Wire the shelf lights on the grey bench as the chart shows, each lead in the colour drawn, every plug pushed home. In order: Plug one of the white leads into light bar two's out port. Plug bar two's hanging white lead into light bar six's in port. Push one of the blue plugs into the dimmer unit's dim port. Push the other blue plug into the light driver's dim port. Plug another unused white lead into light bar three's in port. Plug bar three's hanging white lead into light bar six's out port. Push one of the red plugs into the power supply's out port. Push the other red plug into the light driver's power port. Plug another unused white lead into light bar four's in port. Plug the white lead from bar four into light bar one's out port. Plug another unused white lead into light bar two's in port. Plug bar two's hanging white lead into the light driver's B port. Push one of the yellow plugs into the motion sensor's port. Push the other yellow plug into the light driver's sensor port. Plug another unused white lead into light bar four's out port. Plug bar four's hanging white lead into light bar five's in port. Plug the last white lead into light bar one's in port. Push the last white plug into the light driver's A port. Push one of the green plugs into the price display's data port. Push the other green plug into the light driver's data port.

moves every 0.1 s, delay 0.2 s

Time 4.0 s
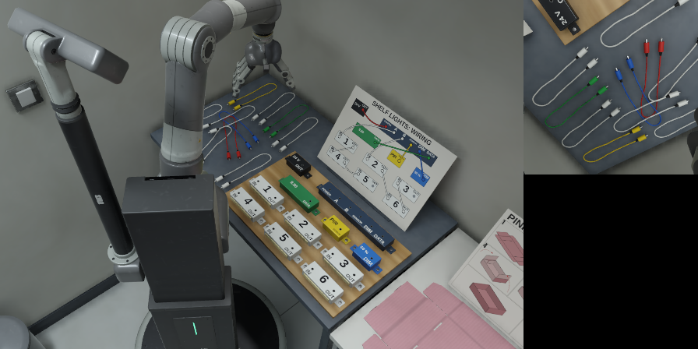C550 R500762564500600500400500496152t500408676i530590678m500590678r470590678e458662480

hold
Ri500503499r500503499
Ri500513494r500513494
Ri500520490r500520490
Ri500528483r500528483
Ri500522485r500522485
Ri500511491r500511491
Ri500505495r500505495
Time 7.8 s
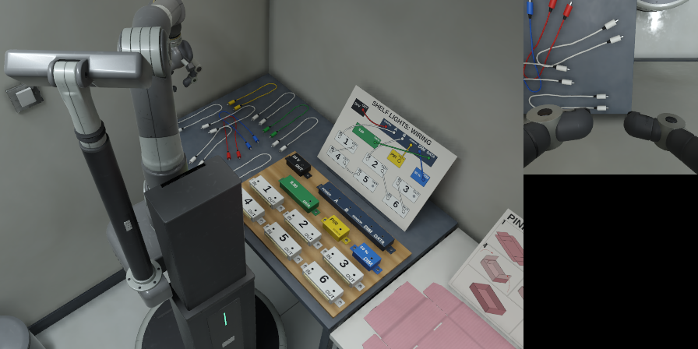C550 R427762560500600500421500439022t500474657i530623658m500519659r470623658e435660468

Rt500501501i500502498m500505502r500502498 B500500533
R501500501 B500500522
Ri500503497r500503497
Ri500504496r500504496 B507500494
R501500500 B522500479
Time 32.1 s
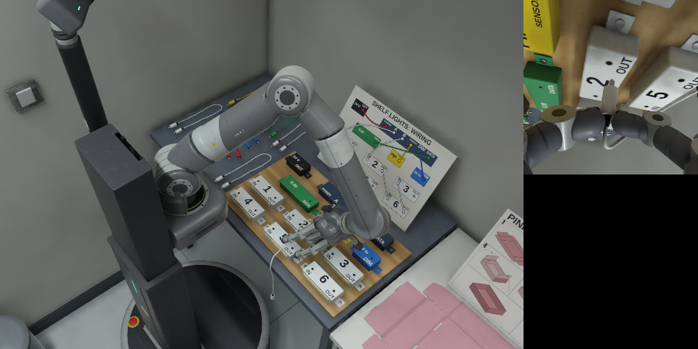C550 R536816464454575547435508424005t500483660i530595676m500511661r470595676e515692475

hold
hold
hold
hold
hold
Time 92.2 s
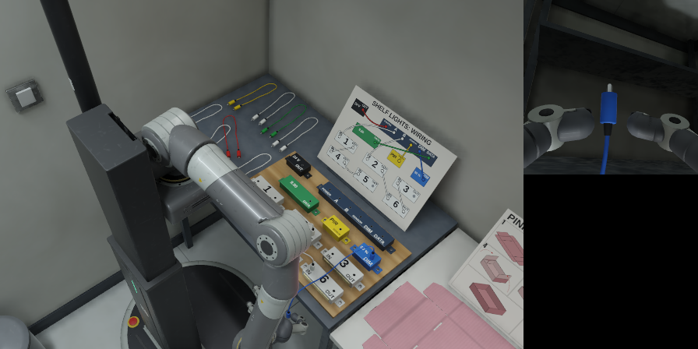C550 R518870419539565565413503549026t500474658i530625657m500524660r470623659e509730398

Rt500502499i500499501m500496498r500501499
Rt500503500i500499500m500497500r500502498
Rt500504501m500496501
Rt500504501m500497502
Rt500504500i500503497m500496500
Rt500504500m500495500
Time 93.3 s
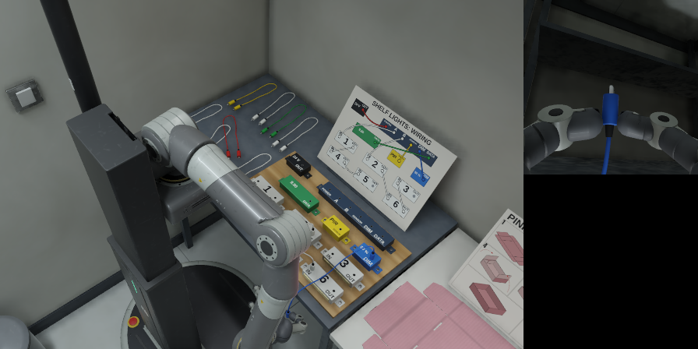C550 R518870419539565565413503549010t500481659i530620661m500515661r470622660e509731398

Rt500514490i500496503m500477483r500495504
Ri500492506m500478485r500493505
Rt500515491i500492506m500476485r500495504
Rt500515492i500492506r500496502
Ri500492505r500499501
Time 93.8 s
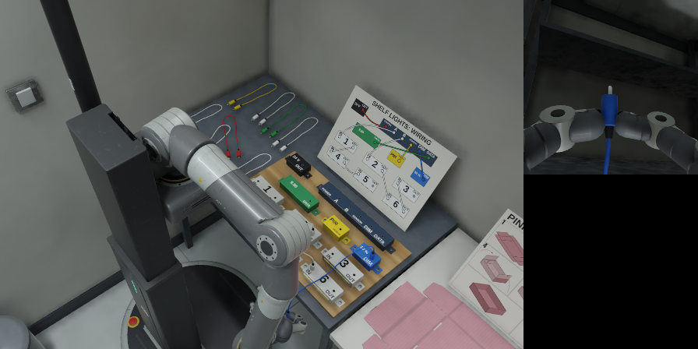C550 R518870419539565565413503549007t500483657i530614665m500513659r470610669e509731398

Ri500492505
R499499500i500492505r500495503
R495492496i500492505r500497502
R489483491
R483473486r500498501
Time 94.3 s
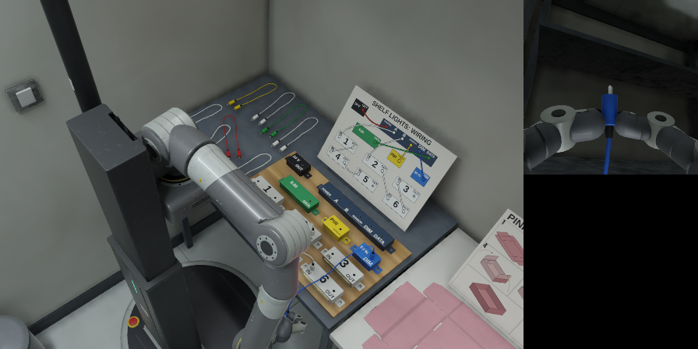C550 R517869418539565565413503549007t500483657i530603673m500513660r470606671e508729397

R479464484r500499500
R484456487
R489451492r500497501
R495448496r500495503
R498446499r500494503
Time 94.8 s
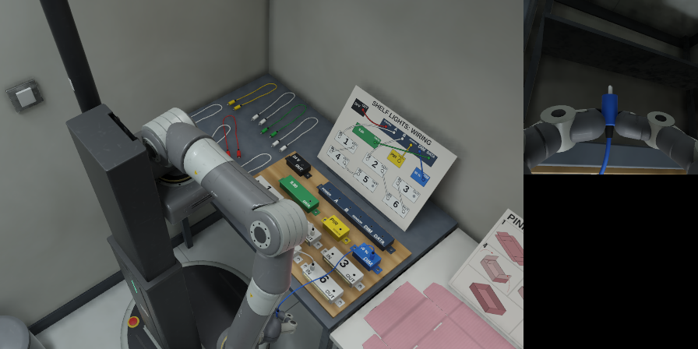C550 R508848411539566564413504550007t500483657i530599675m500513660r470604672e506711396

R499446500
R500448500502499502500
R502456499505498508500r500497501
R504466499507496513500
R506477498508496515500r500497501
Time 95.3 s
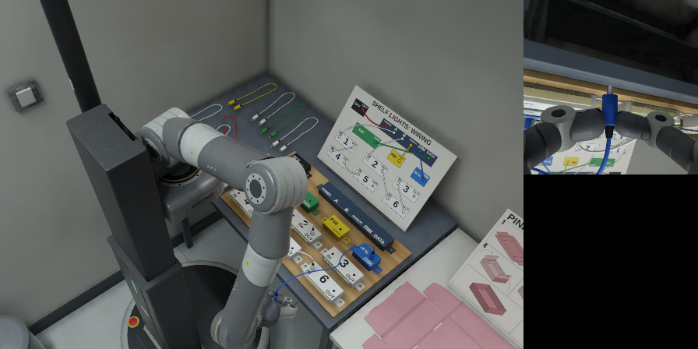C550 R507819411535566566413498549007t500483657i530599675m500513660r470597675e505685404

R506485499509496516500
R505489500509496516500
R506490500508496516500
R507490501507496517500
R509490503506498516500
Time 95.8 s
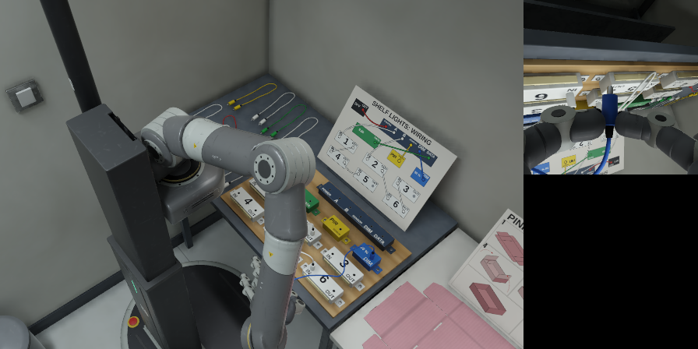C550 R510810410511562577416464540007t500483657i530599675m500513660r470595676e509684410

R516491512501503512500
R523493520494508508500
R526495525490512503500
R525497526488513499500
R524497525488514498500
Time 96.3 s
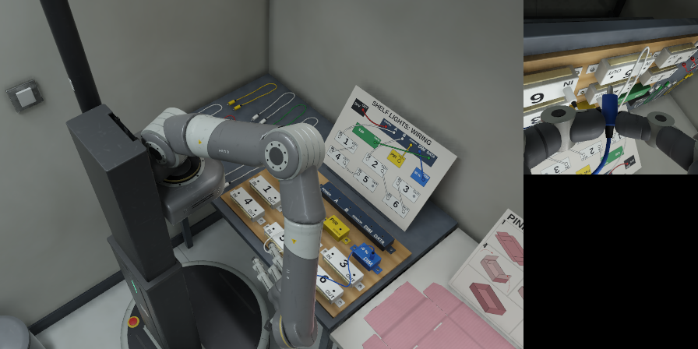C550 R520806418506566575429450549007t500483657i530599675m500513660r470595676e514678421

R525497525489514497500
R525497525490514496500
R524498525490515496500
R524498525491516496500
R524498525491516495500
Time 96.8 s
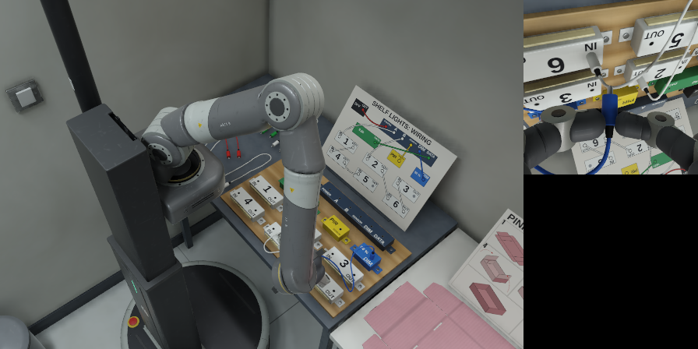C550 R534805431528579555444467576007t500483657i530599675m500513660r470594676e512663439

R524498526492515494500
R524498526493515493500
R524498525494515492500e497492527
R524499524494515492500e501496528
R524499524495514492500e503499527
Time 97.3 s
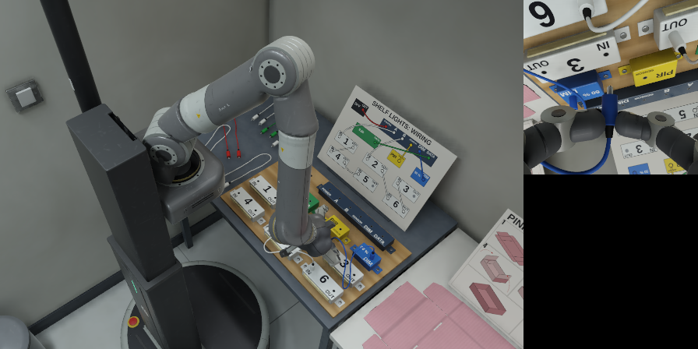C550 R549804445550581532467484593007t500483657i530599675m500513660r470595676e509655454

R523499523495513491500
R522499523496513490500e509508537
R523499523496514490500e511513548
R524500524496514489500e511518557
R525500525497513487500e509522556
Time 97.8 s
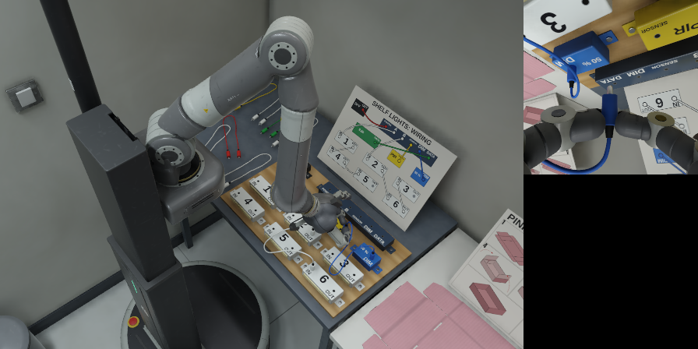C550 R562804457567574509492495600007t500483658i530599675m500513660r470594676e512657473

R527502525497513487500
R531507526498513488500
R532516525499511492500
R530527518499507499500
R525530511500504503500
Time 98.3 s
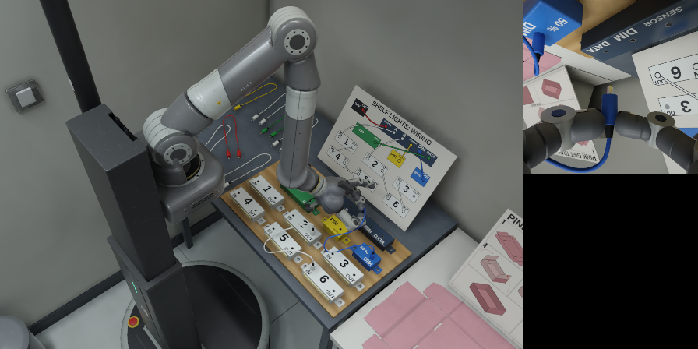C550 R577807470579560489515498599007t500483658i530599675m500513660r470594676e517670498

R518525506501501504500
R511516504501500504500
R504507502
hold
hold
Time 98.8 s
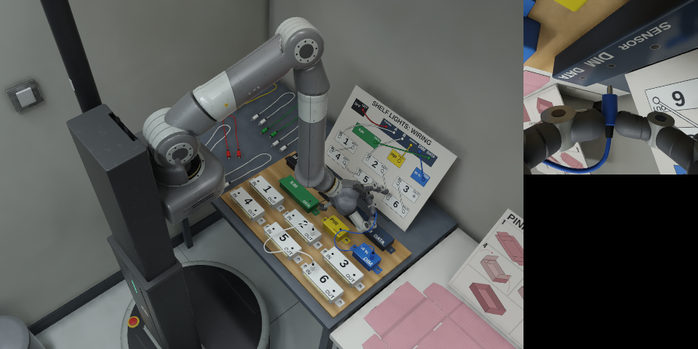C550 R586819473575564486519499598007t500483658i530599675m500513660r470594676e521678502

hold
R500504499501500500500e504503495
R500507499502501499500e507507494
R501508499
R501507499
R500506500
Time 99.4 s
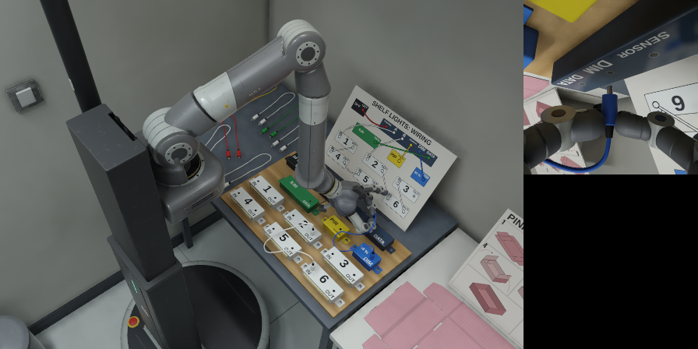C550 R585821473576564487520497598007t500483658i530599675m500513660r470594676e523681501

R499505500
R499504500
R500503500
hold
R500502500
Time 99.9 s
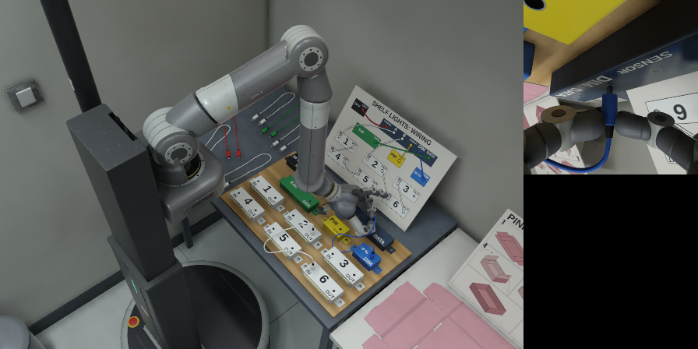C550 R586824473576564487520497598007t500483658i530599675m500513660r470595676e524683501

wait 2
R500503500
R500504500
R500505500
R500505500
R500506500
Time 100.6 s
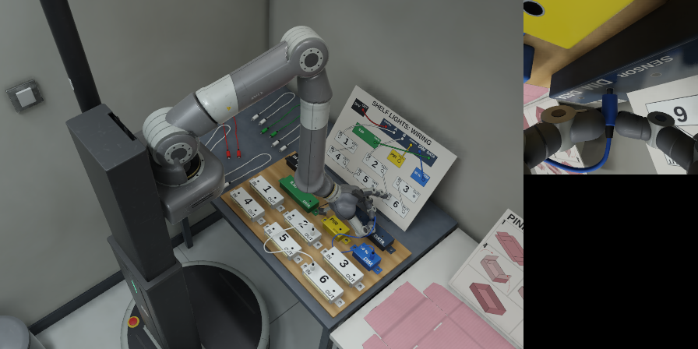C550 R586824473576564487520497598007t500483657i530599675m500513660r470594676e524684501

R501507500
R501507500
R500508500
R501508500
R501507500
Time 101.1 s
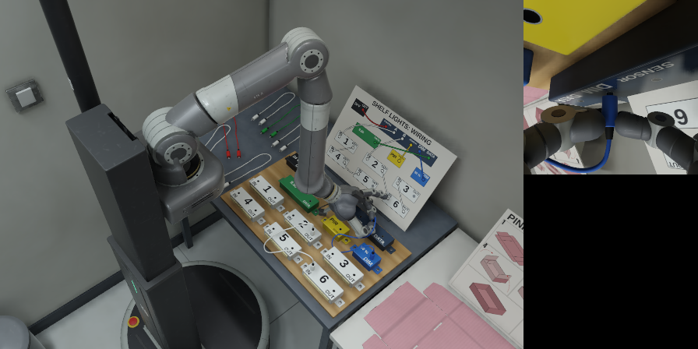C550 R586826473576564487520497598007t500483657i530599675m500513660r470595676e525685501

hold
hold
R500504500
R500503500m500475485
R500503500t500511494i500507496m500482489r500508496
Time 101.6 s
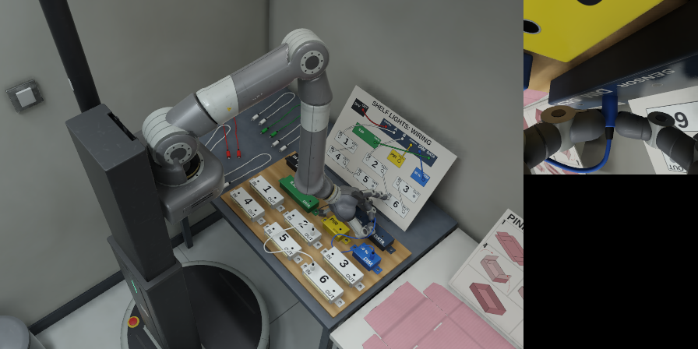C550 R586826473576564487520497598007t500483657i530599675m500513660r470595676e525686501

Rt500502498i500514491m500495497r500520489
Rt500496500i500522484m500505500r500520488
Rt500495501i500519486m500507501r500516489
Rt500495501i500513490m500507501r500514489
R500500500t500496501
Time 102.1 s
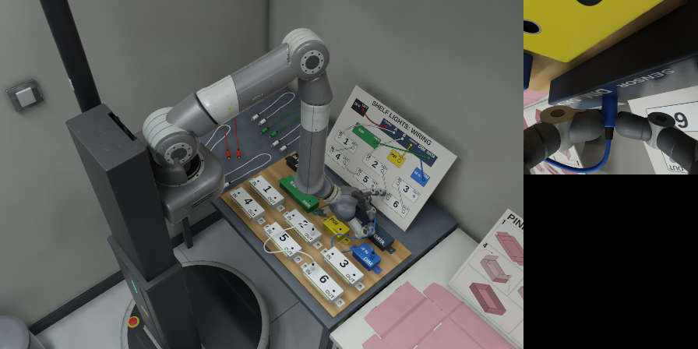C550 R586827473576564487520497598011t500481657i530616664m500515659r470613666e525686501

Rt500499500m500501500
hold
hold
R496490500t500498500m500501500
R491479501
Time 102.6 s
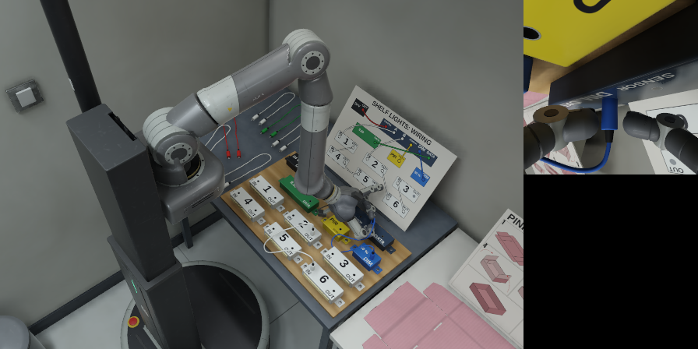C550 R586827473576564487520497598019t500478658i530625657m500520660r470624657e525686501

R481471503
R473469504500501501500t500498501m500502500e480467499
R478475501503505503500
R488483497506510506500t500499500
R497490494508513508500
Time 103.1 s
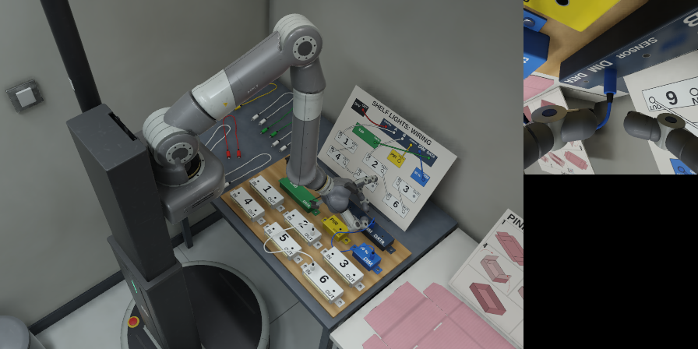C550 R576814474575565486521496598022t500476658i530625657m500522660r470624657e516670501

R502495494508515509500
R504497493507515509500
R505497493506515509500
R504497493506516508500
R504497493505516508500
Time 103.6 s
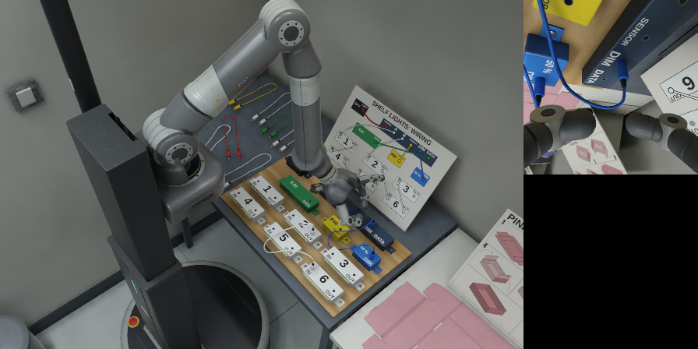C550 R575810470559577479547488587024t500475658i530625657m500523660r470624657e510661498

R504498493504516508500
R504498493504517507500
R505498493503517506500
R505498493502517506500
R505497494501517506500
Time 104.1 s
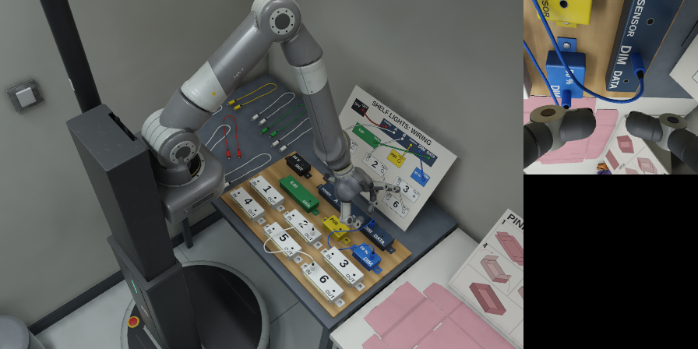C550 R577809466540587471573489567024t500475658i530625657m500523660r470624657e505665512

R505497494500518506500
R505497493499518505500
R504498492499517505500
R504499492499517505500
R504499492498518504500
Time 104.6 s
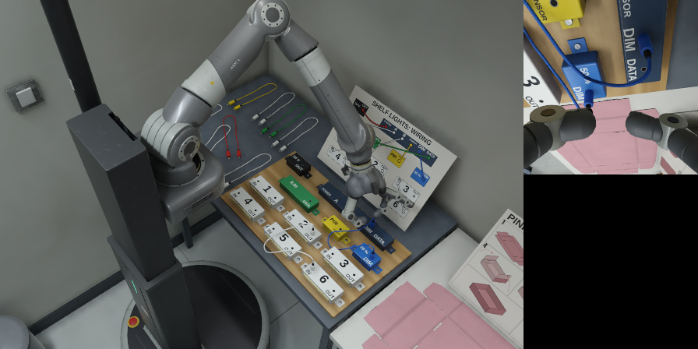C550 R579807462519591462592497538024t500475658i530625657m500523660r470624657e503685533

R504499493497518504500
R505499493496517504500e511532503
R505498492495517504500e512532500
R504499492495517504500
R504499492495517503500
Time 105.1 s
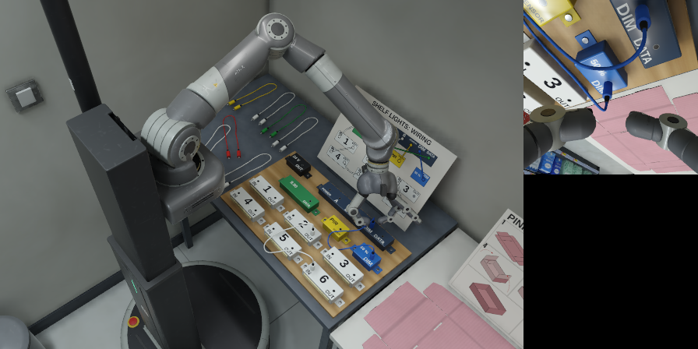C550 R581806458498589454600505505024t500475658i530625657m500523660r470624657e508702535

R505499492494516503500
R504499492493516503500
R504499493492516503500
R504499493491516502500
R505499492491515502500
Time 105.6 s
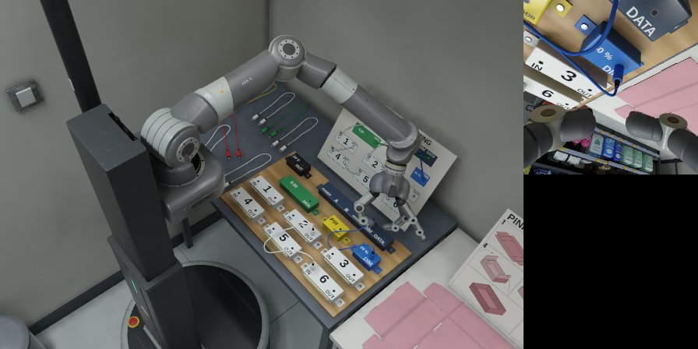C550 R583805454477582448595509472024t500475658i530625657m500523660r470624657e517715529

R505499492491515502500
R504500492490515502500
R504502493490513502500
R503505494490511501500
R502512496493507501500
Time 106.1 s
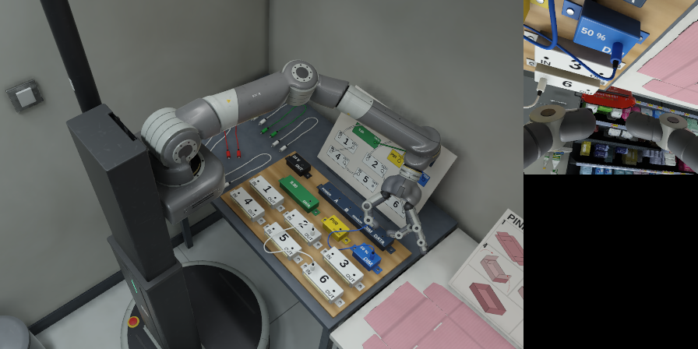C550 R585805449458571444583504444024t500475658i530625657m500523660r470624657e525728517

R500518497497503501500
R500513499
hold
hold
hold
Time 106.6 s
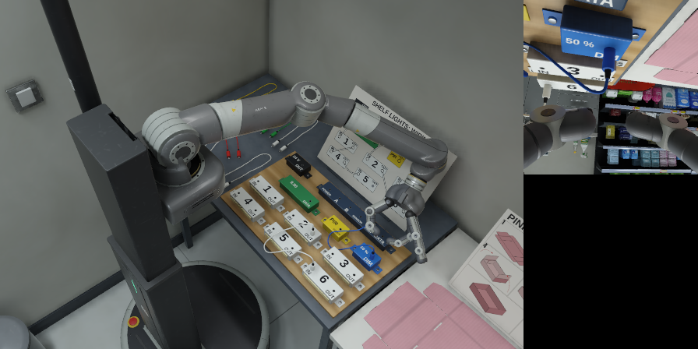C550 R586811448451565442577500436024t500475658i530625657m500523660r470624657e528735511

R497508497t500501500m500499500e498506502
R493516493500501499500e498510502
R492520492e496511502
R492521492
R494518494501500500500
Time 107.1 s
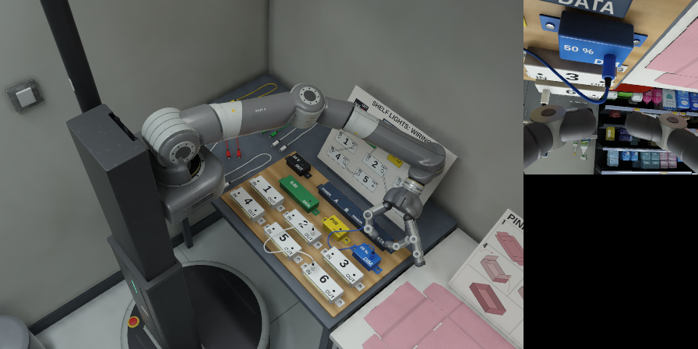C550 R584815446451566442576500435023t500476658i530625657m500522660r470624657e527738511

R496514495
R497513497
R497512497
R499507499
hold
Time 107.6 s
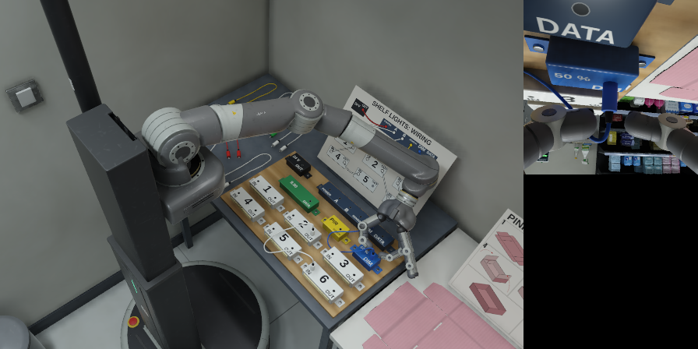C550 R581824443451566443576500435022t500476658i530625657m500522660r470624657e527743510

R500500500
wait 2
R500501499
Rt500503500m500496500
Rt500504500m500495500
Rt500504500m500495500
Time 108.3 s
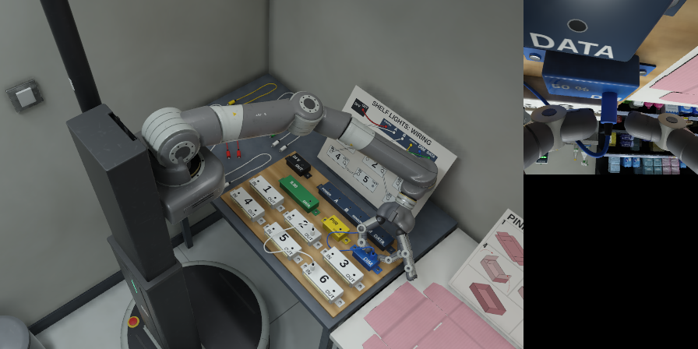C550 R581826443451566443576500435022t500476658i530625657m500522660r470624657e527743510

Rt500504500m500495500
Rt500499500m500495500
Rt500498500m500495500
Rt500499500m500499500
Rt500507497i500498502m500491495r500497503
